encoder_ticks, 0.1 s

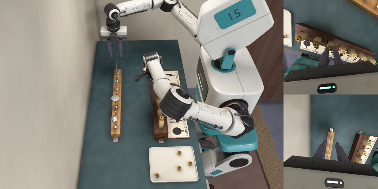R joints 126 37 -123 71 -61 91 -64, 542 -302 179, 0 0 -100, -100 0 0, 42. L joints 124 9 -107 100 -46 71 -72, 323 -44 129, -18 -10 -98, 50 -87 0, 18. Torso joints 256. Base. Camera 438 804 1106, -2 -66 -75, -100 3 0
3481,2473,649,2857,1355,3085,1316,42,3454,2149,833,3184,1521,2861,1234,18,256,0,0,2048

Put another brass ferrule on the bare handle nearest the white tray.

3481,2473,649,2857,1355,3084,1317,42,3454,2149,833,3184,1521,2861,1234,32,256,0,0,2048
